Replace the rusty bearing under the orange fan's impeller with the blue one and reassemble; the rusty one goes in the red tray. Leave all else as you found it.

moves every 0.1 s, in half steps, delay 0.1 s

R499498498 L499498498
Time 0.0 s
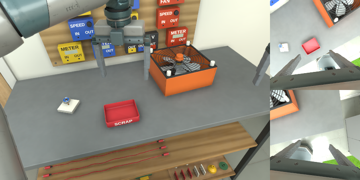C541 R611597361500600500599500486128e651543287 L487586365500600500599500486128e423534309

B502498502
B507492507
B515484514
B523476522
B530469528
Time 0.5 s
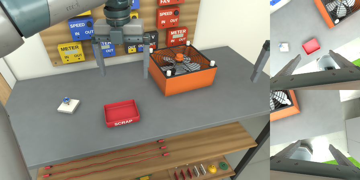C541 R611597367500600500599500489128e653543292 L487586367500600500599500489128e425534310

B536463533
B541459537
B545456541
B547453544
B548452545
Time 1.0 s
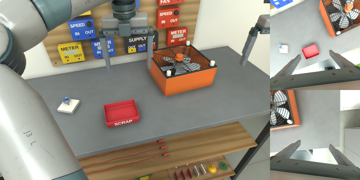C541 R613597400500600500600500504128e665543334 L490586381500600500600500504128e438534315

B547452544
B546454543
B543457540
B539461536
B533466531
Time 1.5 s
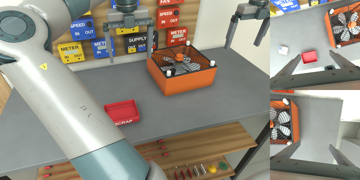C541 R610597430500600500598500518128e670543368 L491586393500600500598500518128e447534320

B527472526
B520479520
B513487512
B505495505
hold
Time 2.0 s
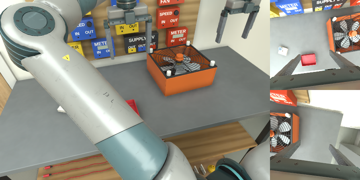C541 R606597445500600500597500525128e671543392 L490586400500600500597500525128e453533324

hold
hold
hold
hold
hold
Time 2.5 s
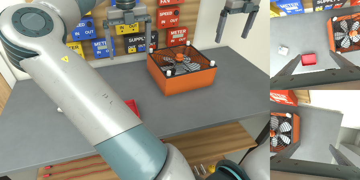C541 R606597445500600500597500525128e671543391 L490586400500600500597500525128e453534324

hold
E502502
E518517
E544542
E568565
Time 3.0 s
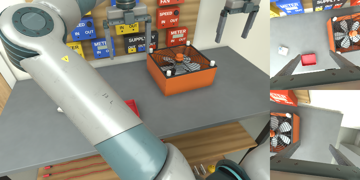C541 R606597445500600500597500525128e671543391 L490586400500600500597500525128e453534324

E574571
E558555
hold
hold
hold
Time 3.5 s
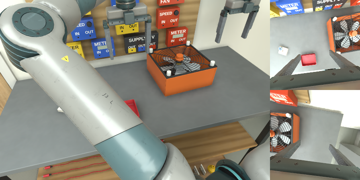C541 R606597445500600500597500525128e671543391 L490586400500600500597500525128e453534324

hold
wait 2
R479500494500500504500 L517506497
R451502486497498510460 L538514497500498500460
R411506477495498520460 L570526495500498500460
R377508469492498525460e455514522 L597536495500496500460e533492532
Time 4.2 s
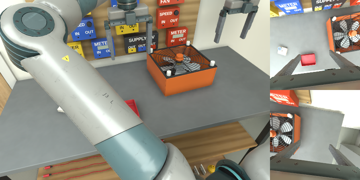C541 R601597444497600499597503526098e669544393 L493588399500600500597500526110e454533325

R355508463491498531460e447516525 L617542494500496500460e543488539
R344508459490496533460e442520527 L626546494500496500460e552486544
R340508458491496536460e442526527 L627548492501496498478e554488548
R337508458491496536467e439530528 L624546493501496498500
R339508459491496536500e436532528 L605540492
